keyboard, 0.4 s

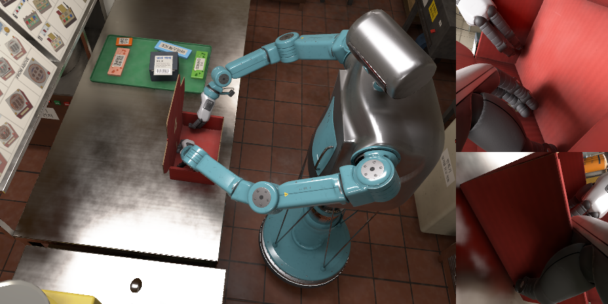R -82 1236 934, -54 84 6, -11 0 -99, 7, tips 15 37 124, 21 59 125, 4 59 125. L -125 1237 763, -45 89 2, -4 1 -100, 49, tips 15 -15 125, 21 -79 125, 4 -79 125. Base. Camera 2115, 4 84 54, 100 -4 0

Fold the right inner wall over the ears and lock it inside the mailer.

R> a1 f1 w2 x1 thumb -1 -5 1 index 0 2 0 middle 0 2 1 L> d9 r12 w2 l2 z12 thumb 0 7 0 index 0 -5 0 middle 0 -7 0
